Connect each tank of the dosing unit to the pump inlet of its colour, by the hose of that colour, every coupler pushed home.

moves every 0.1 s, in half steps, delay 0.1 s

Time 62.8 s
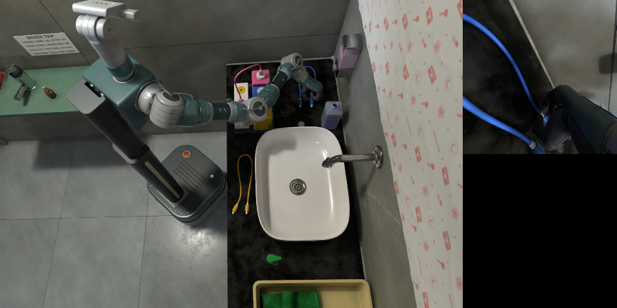C567 R560835449495588453600501492000t518537605i519554607m506543571r490540563l479539557e492776404

R486448498541494506500t502517490i503484490m500500497r500500497l501501498e519498414
R479442499550492509500t501512493i502488493m500500497r500500497l500501498
R476442501554492511500t502514492i503486492m500500497l500500498
R471444502557494511500t502517489i503483489m500500497r500501497l500500498
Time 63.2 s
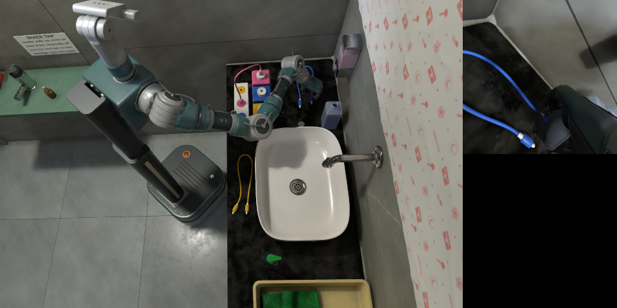C567 R556825450491598484600509499000t518538605i520554607m506543567r490540560l479540554e494776384

R468446502560494512500t503520487i504481487m500500497l500501498
R467450500560494512500t503522485i505479485m500500497r500501498l500501498
R466452499559496510500t503524483i505478483m500501498r500501498
R468456497559496510500t504524483l500501499
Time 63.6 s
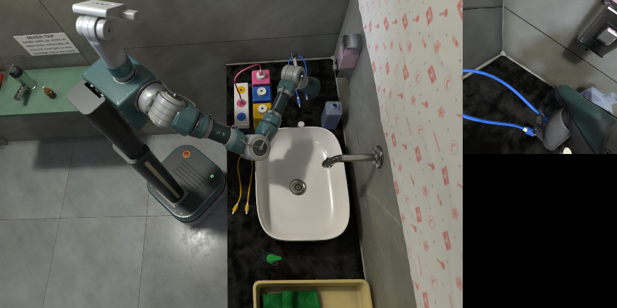C567 R549814451484595525599515508000t518538605i519554607m506544563r490541557l478541552e491777365

R469458493560498512500m500501499r499501499l500501499
R471460489560498512500r499502499
R472460487560498512500
R468456482559500510500t503522485i505479485
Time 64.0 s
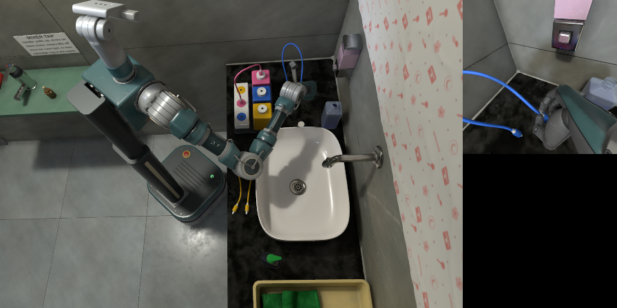C567 R543805451476574562597517517000t518538605i519554607m506545562r490543556l478542551e483778350

R463452476559500510500t503524483i505477482
R452440461553498509500t504524483
R443430446545494508500
R435424436532490505500
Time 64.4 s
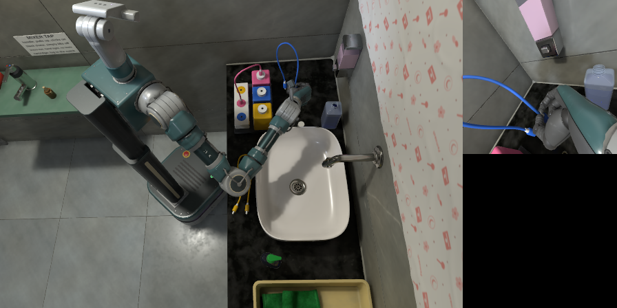C567 R534792444471545585596516525000t518538605i519554607m506545562r490543555l478542551e470780336

R433428430522486503500
R429436429516482500500
R425448427513480497500
R431476437510482497500
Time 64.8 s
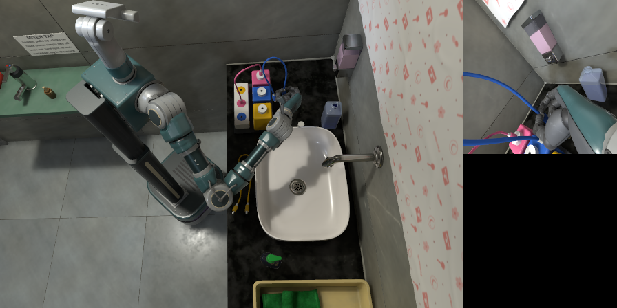C567 R520778429462533586592512536000t518538605i519554607m506545562r490543555l478542551e455781326

R445510452509484498500
R466534473506488501500
R487540490
R497526502t503522485i505479485
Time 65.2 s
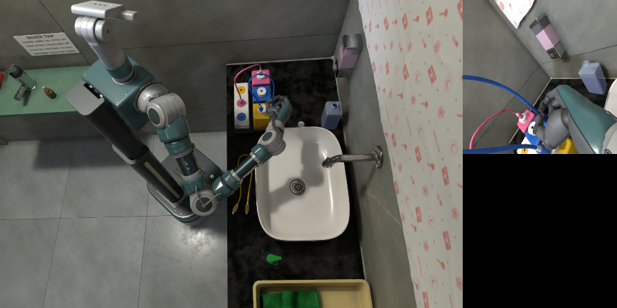C567 R512782422456530585590510543000t518538605i519554607m506545562r490543555l478542551e444786326

R498510504t502518489i503483489m500501499r500501499l500501499
Rt502514492i503486492m500501498
Rt501512493i502488493m500500499l500500499
Rl501499500
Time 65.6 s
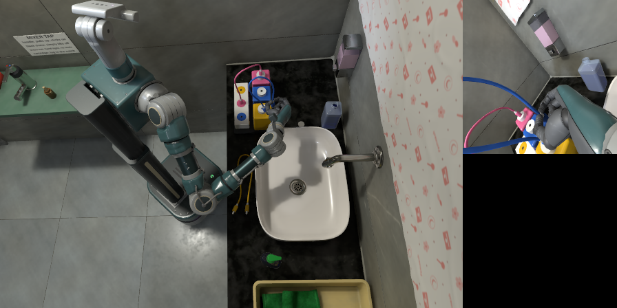C567 R512783422455530584589510544000t518537606i519554608m506546561r490544555l478543550e444786326

R498500501m500500501r500500501
hold
hold
hold
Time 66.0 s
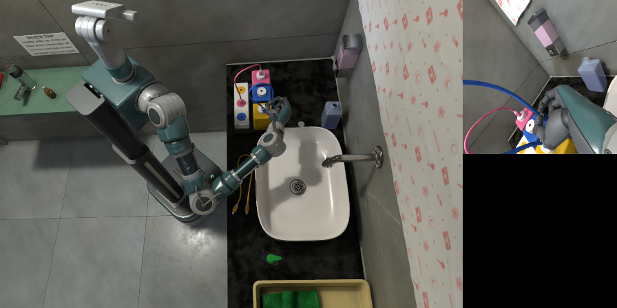C567 R512783422455530584589510544000t518537606i520554608m506546562r490544556l478542550e444786326

hold
hold
hold
hold
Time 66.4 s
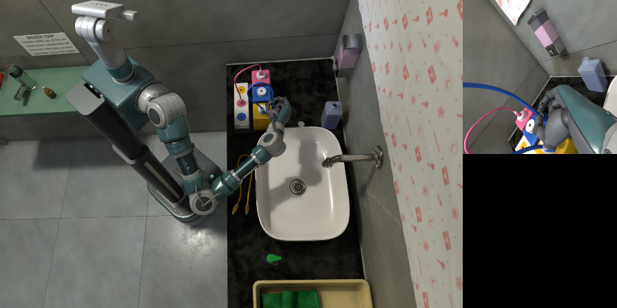C567 R512783422455530584589510544000t518537606i520554608m506546562r490544556l478542550e444786326

hold
hold
hold
hold
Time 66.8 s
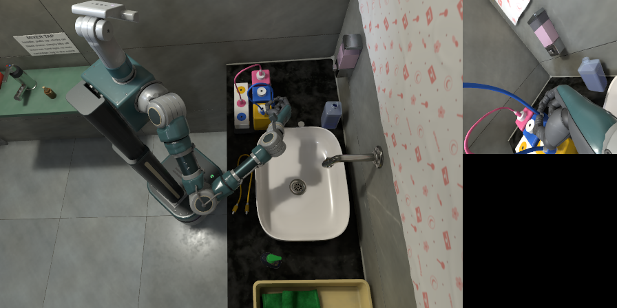C567 R512783422455530584589510544000t518537606i520554608m506546562r490544556l478542550e444786326

hold
R481494518497492502500
R464490535494484505500
R458492550492478509500
R462500558492476509500
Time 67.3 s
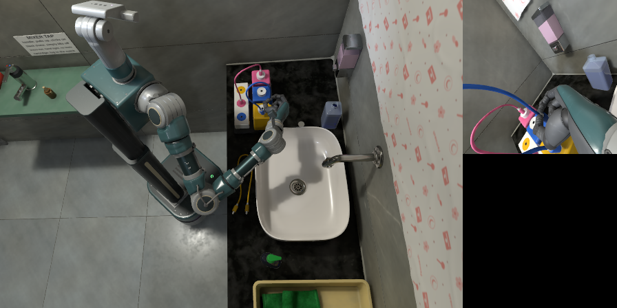C567 R507782427448531580586514550000t518537606i520554608m506546562r490544556l478542550e449784326

R471510563492474509500
R479520564492476509500t502515491i502485490m500500501l500500501
R490526561492478509500t502518489i502483488
R495528555493482508500t503520487i503481486
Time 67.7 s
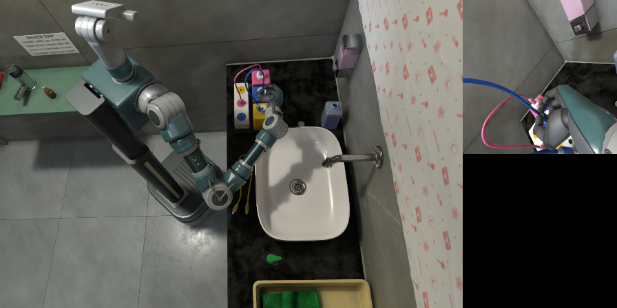C567 R501785439433531567574523563000t517538606i519554608m506546562r490544556l478542551e463782332

R499524541494486505500t503522485i504479484
R498518527494490502500t504524483i505478482
R498508514t504525482i505477481
R498500504500500500500t503522486i504480485m500500499
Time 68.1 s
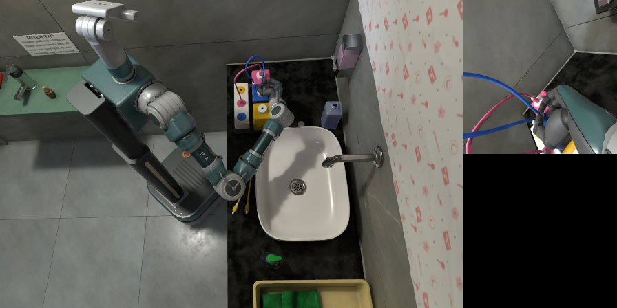C567 R501790447426531560567528569000t517538606i519554608m506546563r490544556l478542551e469782337

Rt503518489i504483489m500500498r500500498l500501499
Rt502513492i503487492
Rt502512493i503488493r500500499l500500499
Rm500500501l501499500
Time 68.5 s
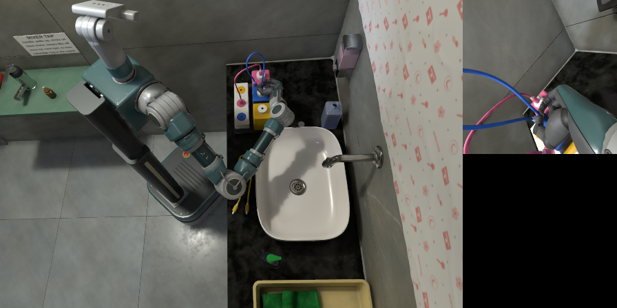C567 R501790447426531560567528569000t517538606i519554608m506546561r490544554l477543550e469782337

hold
hold
hold
hold
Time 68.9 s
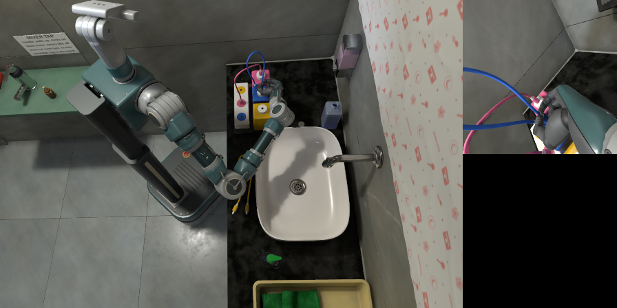C567 R501790447426531560567528569000t517537606i519554608m506546562r490544555l478542550e469782337

hold
hold
hold
hold
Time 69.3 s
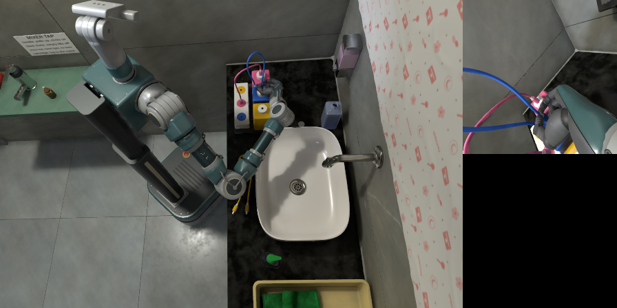C567 R501790447426531560567528569000t517537606i519554608m506546562r490544555l478542550e469782337

hold
R496496498506492498500
R496494498513486495500
R496496498518482494500
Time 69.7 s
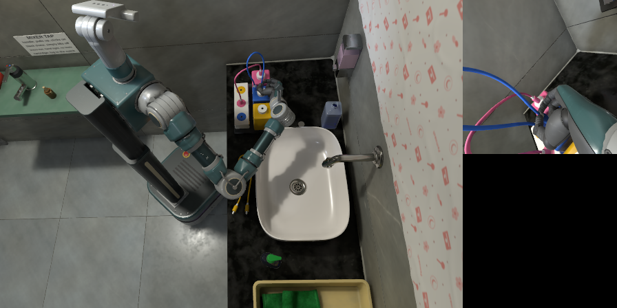C567 R501789447423529557564524573000t517537606i519554608m506546562r490544555l478542550e469783339

R495498497518482496500
R495500497513484497500
R496500498510488497500
hold
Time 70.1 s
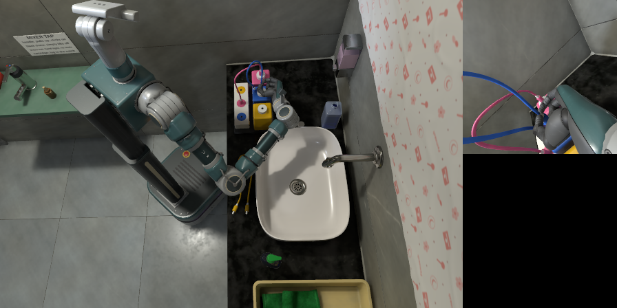C567 R501789446418526551555514582000t517537606i519554608m506546562r490544555l478542550e469787343

hold
hold
hold
hold
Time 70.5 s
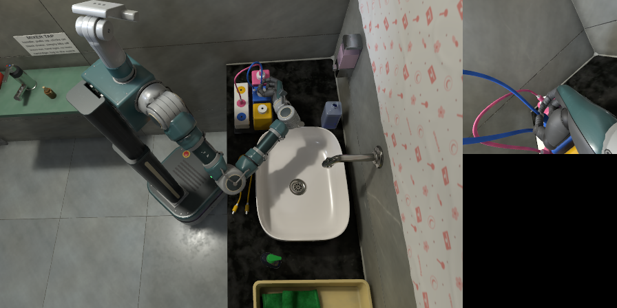C567 R500789446418525551555513582000t517537606i519554608m506546562r490544555l478542550e469787344

hold
hold
hold
hold
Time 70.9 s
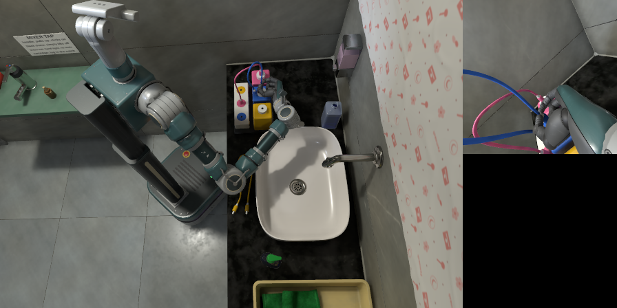C567 R501789446418525551555513582000t517537606i519554608m506546562r490544555l478542550e469787344

R497502500
R498504501
R498508501
R497508500500500497500
R496506498503500490500
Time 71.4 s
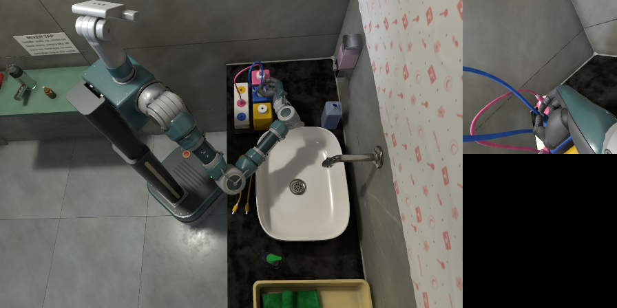C567 R501791446418526551555513582000t517537606i519554608m506546562r490544555l478542550e469788344

R496502498506500482500
R496502498506500478500t502514492i503487492r500500501l500500501
R497502500506500478500t502517490i503485490
Rt503519488i504482488
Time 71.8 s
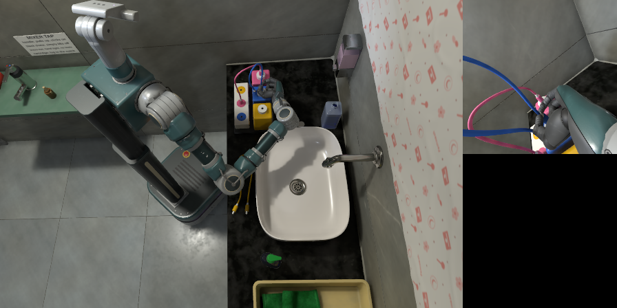C567 R501791446421534552556503583000t517537606i519554608m506546562r490544555l478542550e467789344

Rt503521486i504480486
Rt504523484i505479483
Rt504525481i505477481
hold
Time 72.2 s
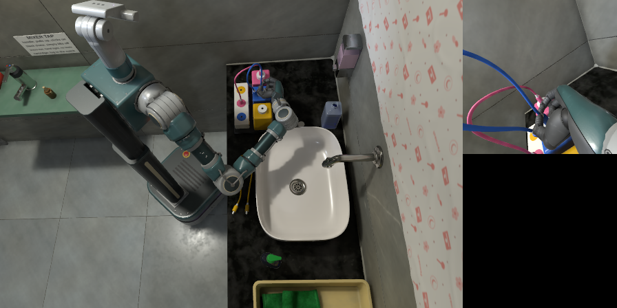C567 R501792446423536552556501583000t518538606i519553608m506546562r490544556l478542551e467789344

Rt504525482
hold
hold
R500512500
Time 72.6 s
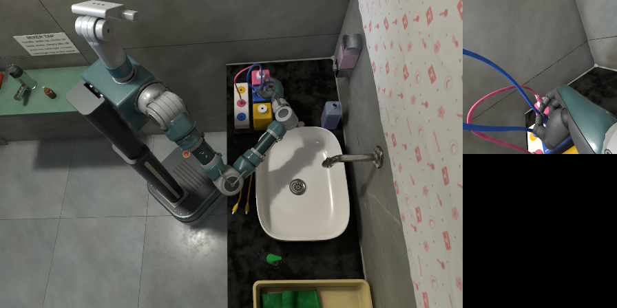C567 R501792446423536552556501583000t518538606i519553608m506546562r490544556l478542551e467789344

R500522500
R498530501499500498500
R498532501
R500536500
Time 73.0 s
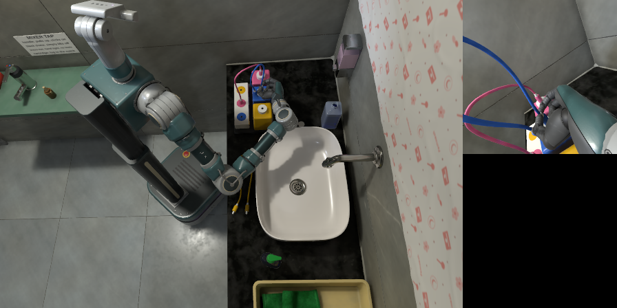C567 R501793446423536552556499583000t518538605i519553607m506546562r490544556l478542551e466790345

R500532500
hold
hold
R500518500t503524485i505478484
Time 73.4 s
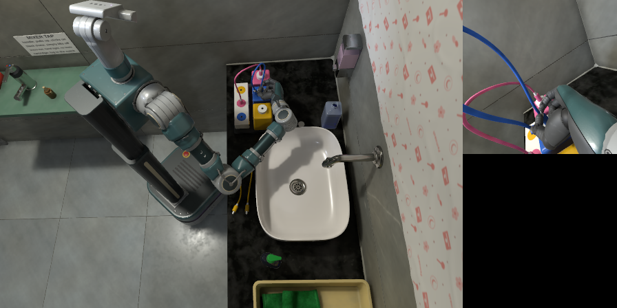C567 R500795446423536553556499583000t519538605i520553607m506546562r490544556l478542551e466790345

R500508500t502522487i504480486
R498502501t502520488i504481487
R498498501t502519488i504482487
R497498500t502519489i504483488
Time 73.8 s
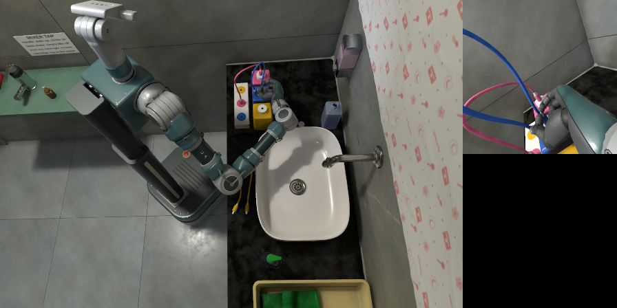C567 R501794446423537552556500583000t518538606i519553608m506546562r490544556l478542551e466790344

Rt502518489
Ri504484489
Rt501516491i503485490
Rt501514493i503488492
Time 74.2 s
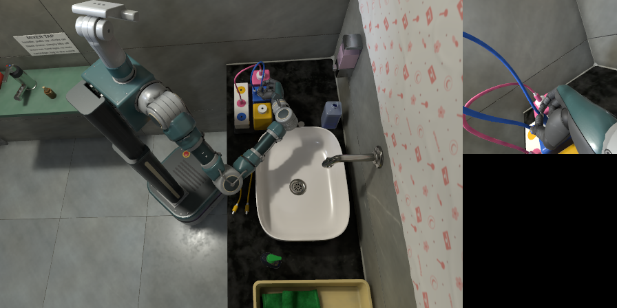C567 R501794446423537552556500583000t518537606i519554608m506546562r490544556l478542551e466790344

Rt501508495i502493495m500499503r500499502l501500501
Rt500498499i500505498m500498507r500499503l501499503
Rt499490501i498512499m500499508r500497508l501497506
Rt499488502i497513500m500500506r500498505l501498507
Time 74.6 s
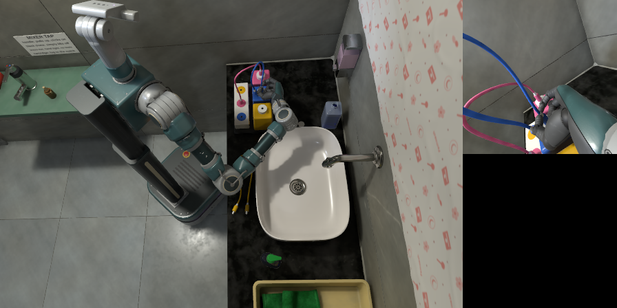C567 R501794446423536552556500583002t518534606i519559607m506544568r490542560l478540554e466790344

Rm500500506
Rt500497500i500503501r500500502l500500502
Rt500500499l500500501
Rr500500502
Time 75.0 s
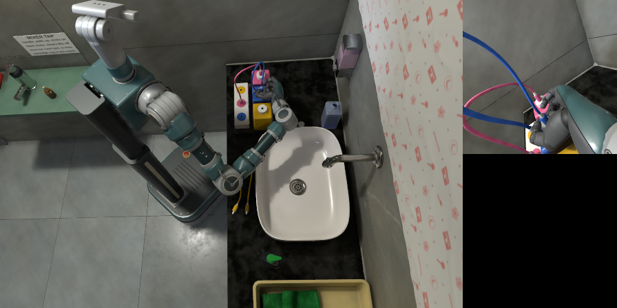C567 R501794446423536552556500583015t517526607i518568608m506544574r490541564l479539559e466790344

Rr500500502
R499498498
R513490487502504496500
R526480472501508492500e502484480
R530470454503508478500
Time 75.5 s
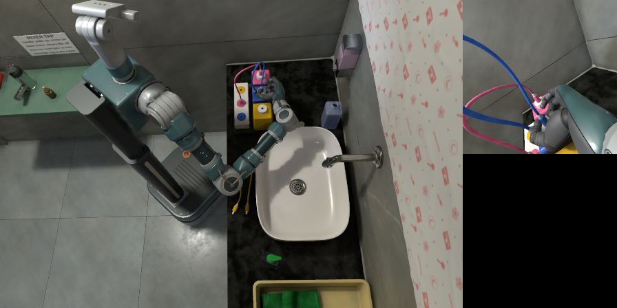C567 R503793444424537554558499582015t517526606i518568608m506544574r490540566l479539559e466790344

R523462444504504464500
R511460449509498453500
R502462458511492449500
R497468467511488449500
